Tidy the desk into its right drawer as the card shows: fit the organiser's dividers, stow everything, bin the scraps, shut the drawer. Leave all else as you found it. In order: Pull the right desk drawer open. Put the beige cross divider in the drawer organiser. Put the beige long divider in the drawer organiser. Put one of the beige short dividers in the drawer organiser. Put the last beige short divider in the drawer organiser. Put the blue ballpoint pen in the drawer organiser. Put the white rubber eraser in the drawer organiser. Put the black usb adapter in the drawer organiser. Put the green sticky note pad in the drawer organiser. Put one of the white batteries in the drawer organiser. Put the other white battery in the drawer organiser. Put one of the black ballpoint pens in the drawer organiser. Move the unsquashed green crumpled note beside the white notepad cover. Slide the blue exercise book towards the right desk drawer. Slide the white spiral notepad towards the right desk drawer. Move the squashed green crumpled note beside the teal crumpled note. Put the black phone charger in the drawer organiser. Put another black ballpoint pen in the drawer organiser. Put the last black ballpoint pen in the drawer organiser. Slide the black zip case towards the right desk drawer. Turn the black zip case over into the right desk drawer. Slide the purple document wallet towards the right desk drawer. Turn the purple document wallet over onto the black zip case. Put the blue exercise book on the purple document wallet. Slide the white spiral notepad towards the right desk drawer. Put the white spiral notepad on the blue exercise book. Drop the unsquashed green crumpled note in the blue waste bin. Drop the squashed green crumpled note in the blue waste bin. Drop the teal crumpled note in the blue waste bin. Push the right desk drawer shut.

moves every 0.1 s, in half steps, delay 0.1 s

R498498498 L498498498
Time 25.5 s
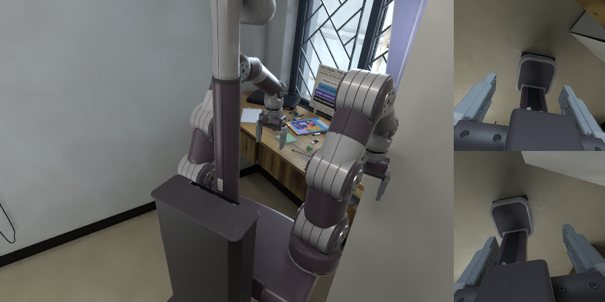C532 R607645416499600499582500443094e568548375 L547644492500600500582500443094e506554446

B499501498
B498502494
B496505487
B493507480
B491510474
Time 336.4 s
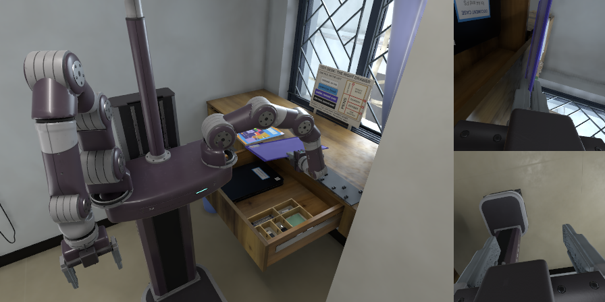C532 R420660358500600500414500449094e416540388 L580688540468526591491403524005e568612477

hold
hold
hold
L497496497
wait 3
L497472503494500499500
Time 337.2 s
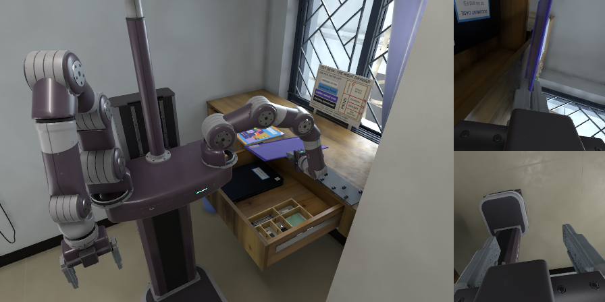C532 R420660358500600500414500449094e416540388 L580687539468526591491403524005e568611477

L498444508488500497500
L500430508489498495500
L499424506491498496500
L497402503495498497500
L494378501498498500500
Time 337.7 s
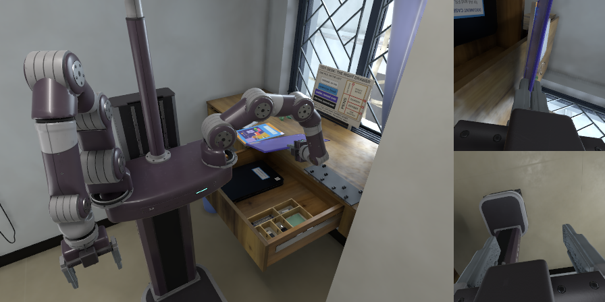C532 R420660358500600500414500449094e416541388 L580675541469535588489406533005e566595479

L487364495497498505500
L482362490491502510500
L481360485483508521500
L477362483474512531500
L473364482464520543500
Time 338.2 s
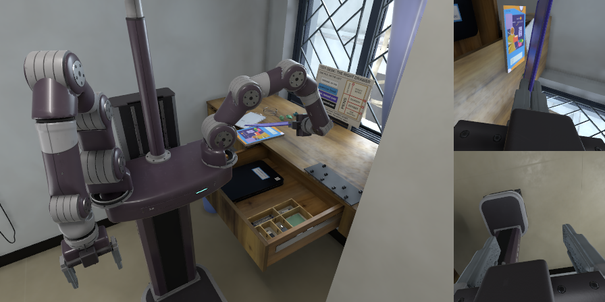C532 R420660358500600500414500449094e416541388 L577642539469542585497410543005e553565475

L472374479457530552500
L472396477457538556500
L470420477454542557500
L470452479456544558500
L472474477458548558500
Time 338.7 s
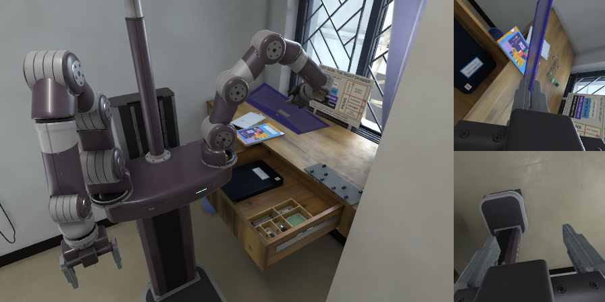C532 R420660358500600500414500449094e416540388 L570614533469559574550443566005e533544470

L472490477460552557500
L472496479462554557500
L472498479466556558500
L472498479470556559500
L472504479472556561500
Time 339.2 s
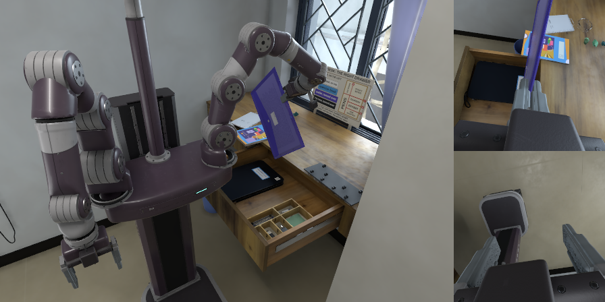C532 R420660358500600500414500449094e416540388 L563611528469569566592504540005e524539468

L471512481474556562500
L473534484476554562500
L473560484477552565500
L473592484479550565500
L475612484481546563500
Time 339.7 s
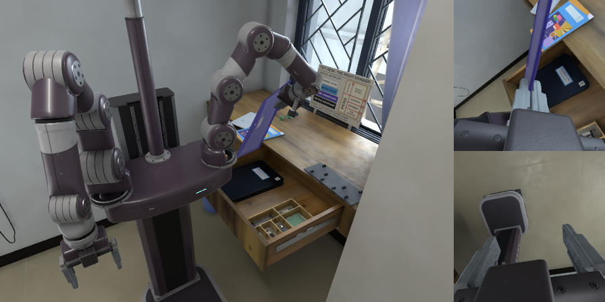C532 R420660358500600500414500449094e416540388 L555619523463565567579560485005e525540467

L478624487483538558500
L482632488486532550500
L487632493490522535500
L491624496495514521500
L495578497497506512500
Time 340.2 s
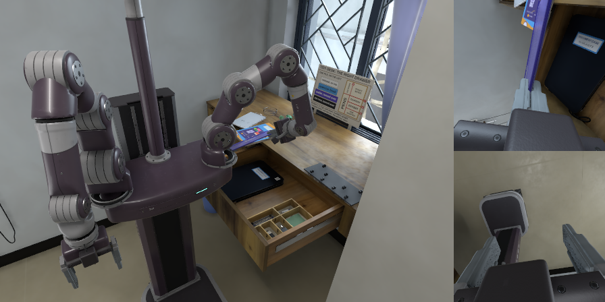C532 R420660358500600500414500449094e416540388 L551652520458554572532584456005e548558471

L497526497
hold
hold
hold
L500498500
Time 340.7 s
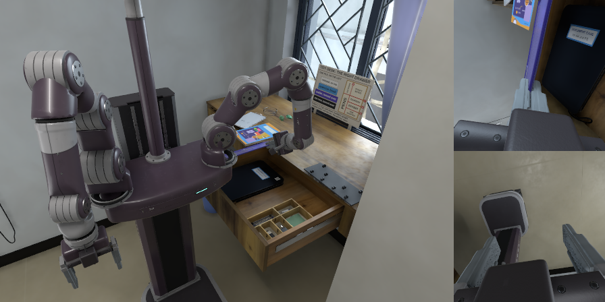C532 R420660358500600500414500449094e416540388 L550662520457554573527584454005e555566472

hold
L502498500
L500498500
hold
hold
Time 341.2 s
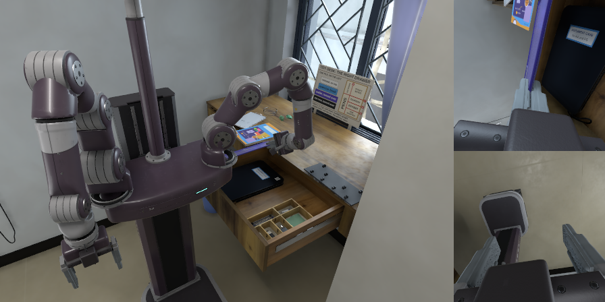C532 R420660358500600500414500449094e416540388 L551662520457554573527584454005e555566472

hold
L500516502
L501538504502502500500
L501558506
L497570505
L492578506
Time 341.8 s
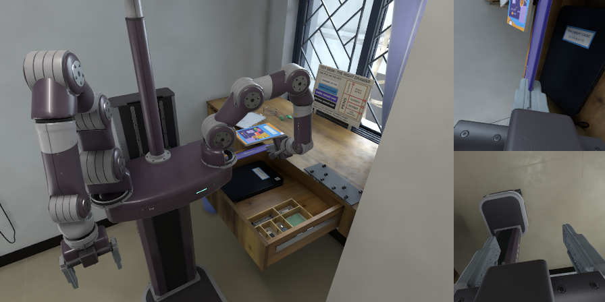C532 R420660358500600500414500449094e416540388 L551670521458553573527585454005e559573473

L492576508
L489570512
L488560516
L486554517
L486548515
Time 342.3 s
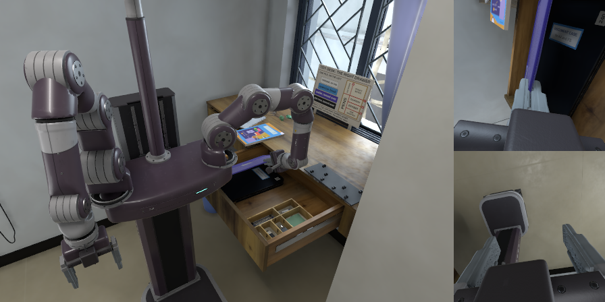C532 R420660358500600500414500449094e416540388 L549690524458553573527585454005e564591478

L490540510
L495534505500500500511
L501534494
L506540485500500500506
L509542479
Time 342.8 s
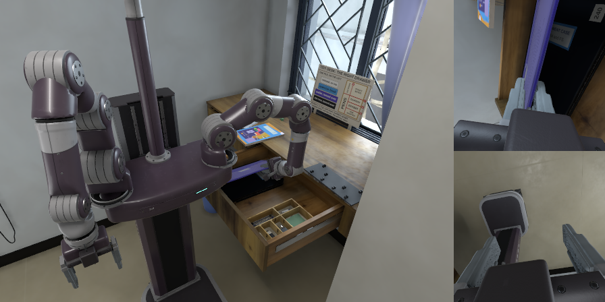C532 R420660358500600500414500449094e416540388 L548701527458553573527585454016e566602481

L508544481500500500506
L506544485
L505544487500500500506
L505546489
L504548491498502498503
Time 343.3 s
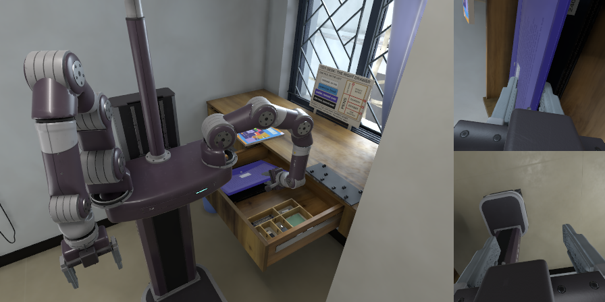C532 R420660358500600500414500449094e416540388 L550713522457553573526585455035e568615477

L502548492
L501550494
L501554494500500500500
L501550494498500500504
L505532489488500491500
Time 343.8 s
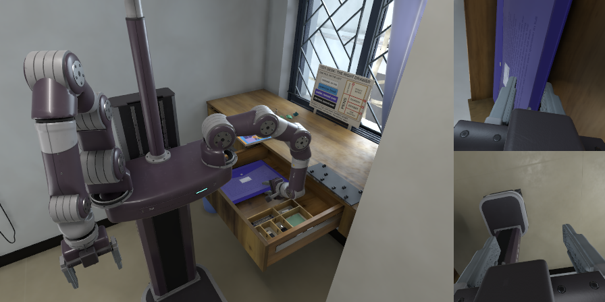C532 R420660358500600500414500449094e416540388 L551727521457553573526585454038e567629475

L508510481477500484504
L509500477471500483500
L509500477473500484504
L512498476482500490500
L514496474
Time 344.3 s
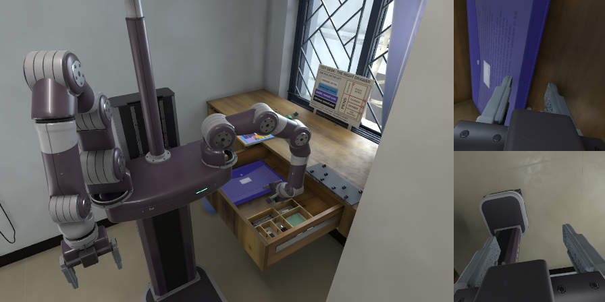C532 R420660358500600500414500449094e416540388 L554732516464569563535572440050e567623477

L510496484
hold
L498498500
hold
hold
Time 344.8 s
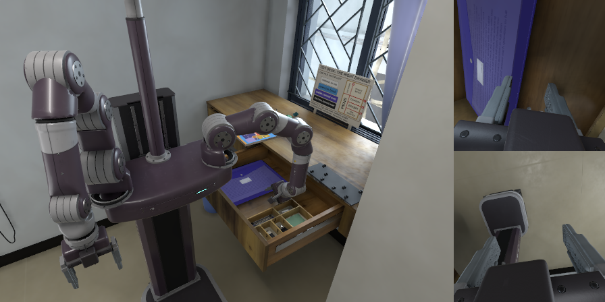C532 R420660357500600500414500449094e416540388 L556732513465572560536570438050e568622475

hold
hold
L496496499
hold
L498498500
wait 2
L502472492
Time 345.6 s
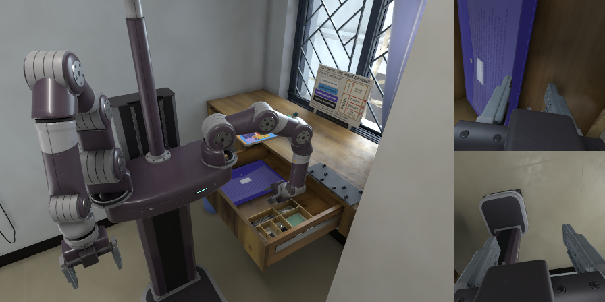C532 R420660358500600500414500449094e416540388 L556732513465572560536570438050e568622475

L505442487
L507410485
L505390489
L504378491
L503376495502496498500
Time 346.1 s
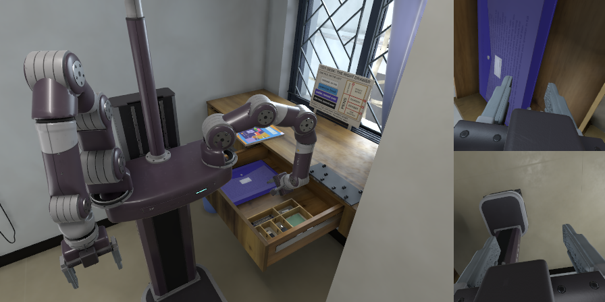C532 R420660357500600500414500449094e416540388 L557715510466572560536569438050e569605473

L501390513513482487500
L499412533525464473500
L496448554538448461500
L495474569547438449493
L494490572552438444500
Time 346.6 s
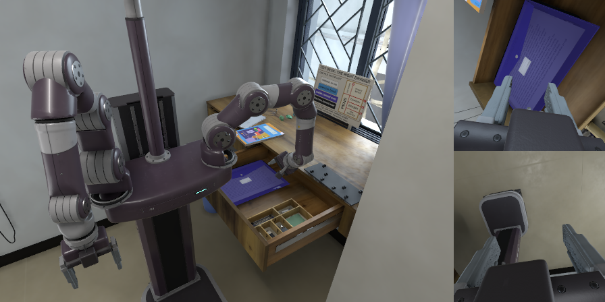C532 R420660357500600500414500449094e416540388 L558690516465569563561568460050e563583474

L492492572553438440500
L488490571553442438500
L485488573554444436500
L482488572556446435500
L482488570556448433500
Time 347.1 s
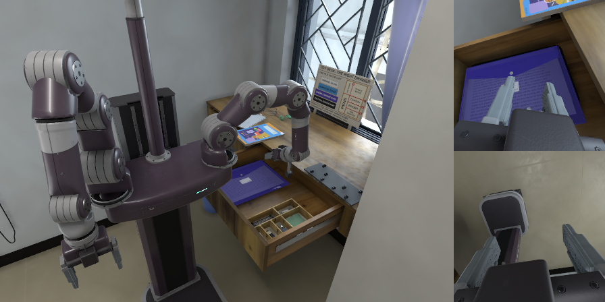C532 R420660358500600500414500449094e416540388 L556688535461557572592526528043e560589484

L481488567557452431500
L479488567557454431500
L475486566557456429500
L473484566558460427500
L473484564560464427500
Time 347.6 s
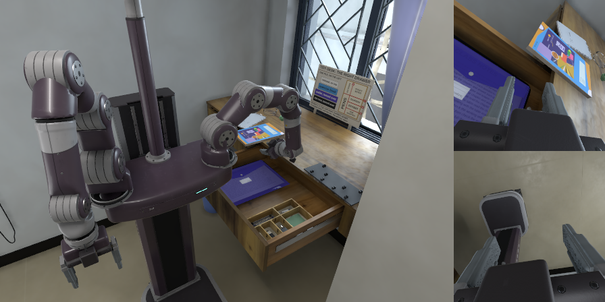C532 R420660358500600500414500449094e416540388 L550685553458544580563451560043e555596494

L472486561560464426500
L468486558560468426500
L467484554557472429500
L480488532537484455500
L491494510
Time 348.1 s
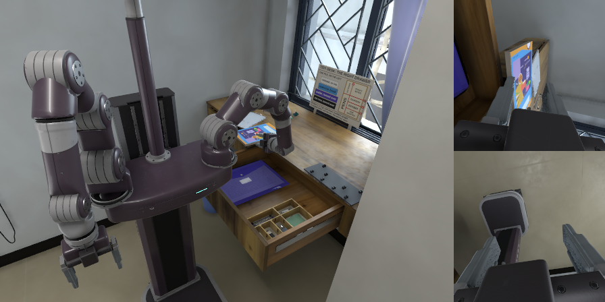C532 R420660358500600500414500449094e416540388 L543682569456528585496405529043e548603501

hold
L498498498
hold
hold
B499499500
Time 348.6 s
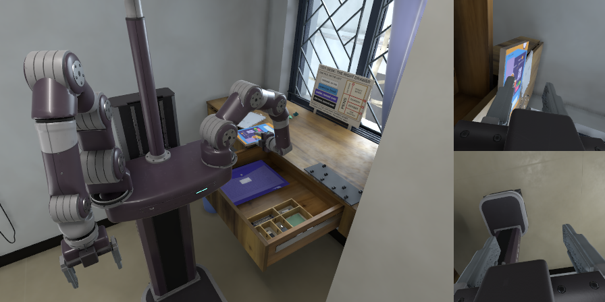C532 R420660358500600500414500449094e416540388 L542681571456526586488403523043e547604502

B498497499
B498496499
hold
hold
hold
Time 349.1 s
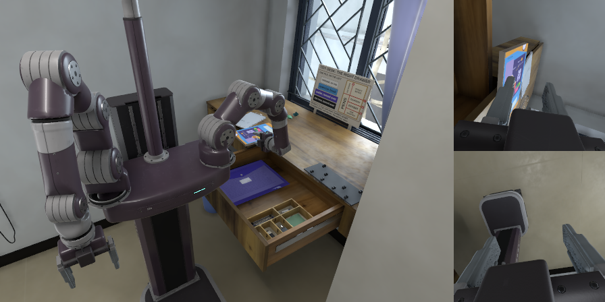C532 R418660358500600500414500449094e415540388 L540681571456526586488403523043e546603502

L524548540
L544596584
L536590574
L517544535
hold
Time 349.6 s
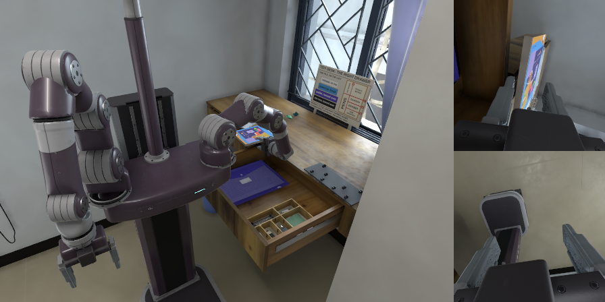C532 R419660358500600500414500449094e415540388 L547696584455526585489403523043e546623507

hold
hold
L500500500
L499504506
L491510523
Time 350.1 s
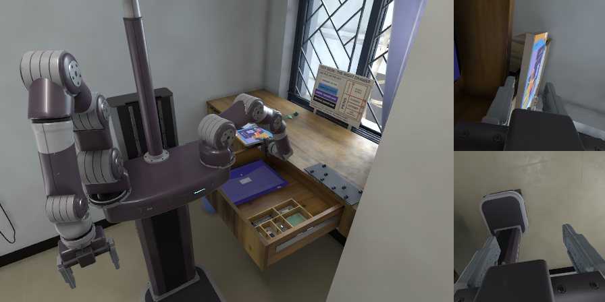C532 R418660358500600500414500449094e415540388 L548696584456526586489403523043e546624507

L483514537
L478516542
L479514538
L479512536
L483506531500502498487
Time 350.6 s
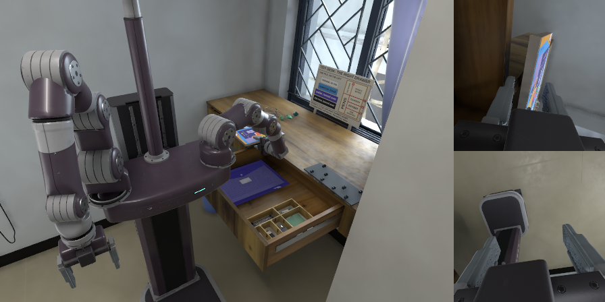C532 R418660358500600500414500449094e415540388 L543701594456526586489403523043e542631511

L490490518
L495476505500500500495
L498472500
L500476500500500500494
L500478500
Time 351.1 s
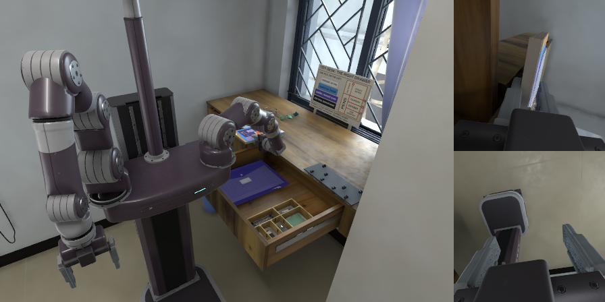C532 R418660358500600500414500449094e415540388 L541697597456526586488403523019e540629513

L498476502500500500481
L498476502
L498484500
L498494498498500500500
L498496498
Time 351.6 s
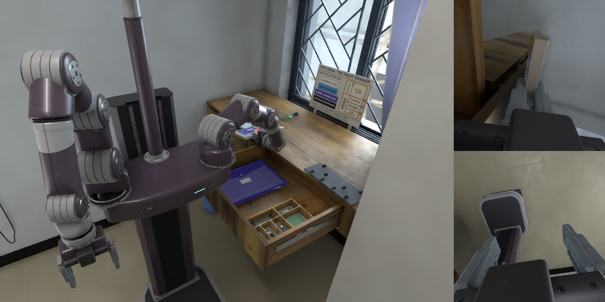C532 R418660358500600500414500449094e415540388 L541692598456525586489403522014e540625514

hold
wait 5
L499498496
hold
hold
L498494498
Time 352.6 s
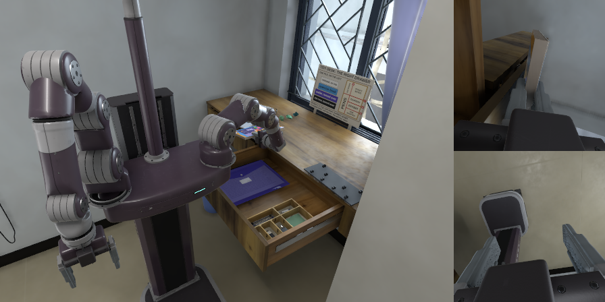C532 R418660358500600500414500449094e415540388 L541692598456525586489403522014e540624514

L498472498493500496500
L496444499487500493500
L493422494489500493500
L488412479493498494500
L485414439495496495500
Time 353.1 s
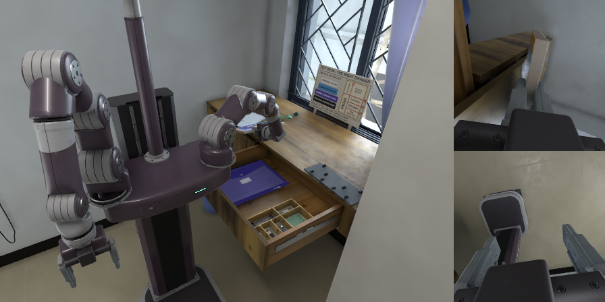C532 R418660358500600499414500449094e415541388 L540681597458535584485406532014e539609514

L481420401495496495500
L477436378491494494500
L474450371489494495500
L475470367489494495500
L473486365489494493500
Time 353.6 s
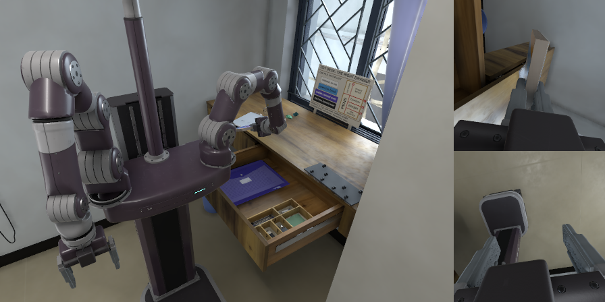C532 R418660358500600500414500449094e415540388 L535666569459546579480411541014e536581501

L474494363491494494500
L472496362493494496500
L472504362
L472514364500496498500
L474534373
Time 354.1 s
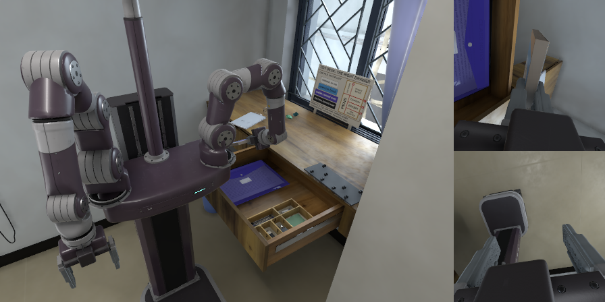C532 R418660358500600499414500449094e415540388 L529666533459553574474415547014e536569482

L475548392500496500500
L484536435
hold
hold
hold
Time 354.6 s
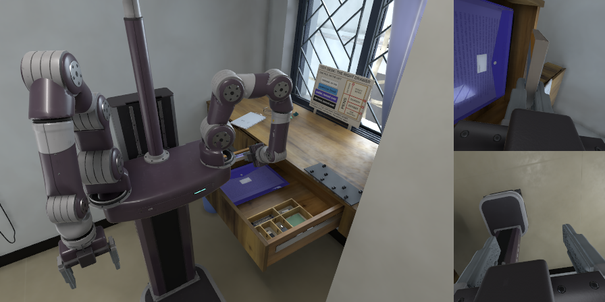C532 R418660357500600500414500449094e415540388 L525674514457554573473416547014e542575470

L498496500504500501500
hold
L500512498504500499500
L502534502
L499558506
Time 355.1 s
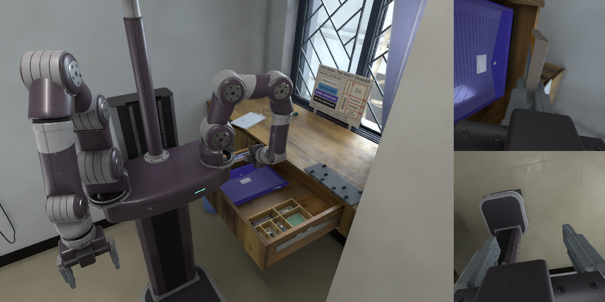C532 R418660358500600500414500449094e415540388 L525676514457553573473415545014e543576470

L496578507
L493584511
L491580514500502498500
L486576515
L483568519
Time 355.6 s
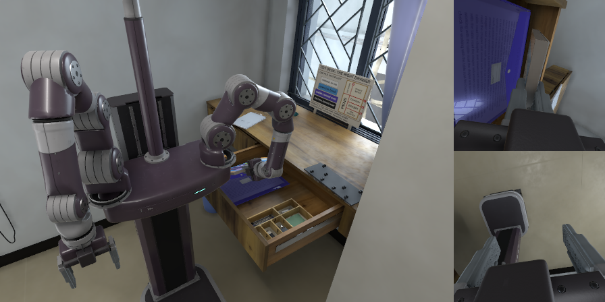C532 R418660358500600500414500449094e415540388 L524697518457553574474415546014e549596474

L486556517
L491544512
L497534503500500498525
L501526496
L504526491500500500524
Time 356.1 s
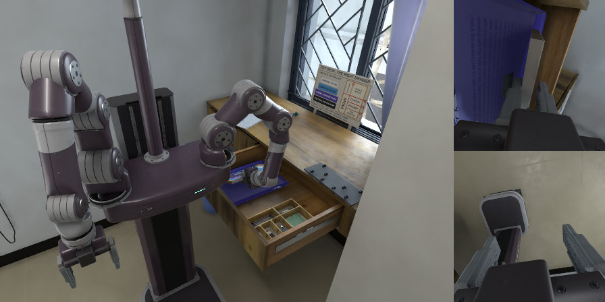C532 R418660358500600500414500449094e415540388 L521710521457553573473415546037e549610479

L505530489
L505538489
L504542491
L507534487493502494503
L510518482482502488500
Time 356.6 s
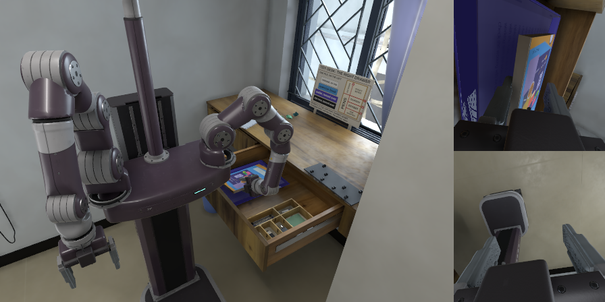C532 R418660358500600500414500449094e415540388 L523720519457553573473415546050e550620477

L511504478473500484504
L509500477471500483500
L512500476476500486504
L512498474
L511496478
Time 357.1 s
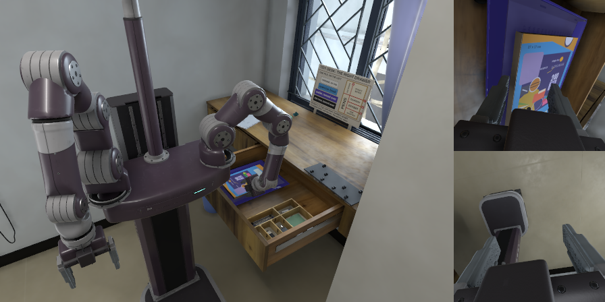C532 R418660358500600500414500449094e415540388 L526722513466572561464430562059e549612478

hold
L501500496
L498500500
hold
hold
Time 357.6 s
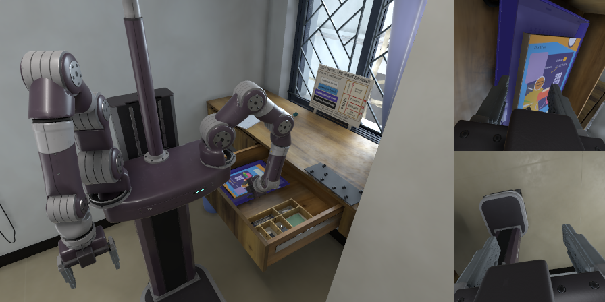C532 R418660358500600500414500449094e415540388 L527722511466572561464430562059e550611476

hold
L500498502
hold
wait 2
L504474493
L507444485
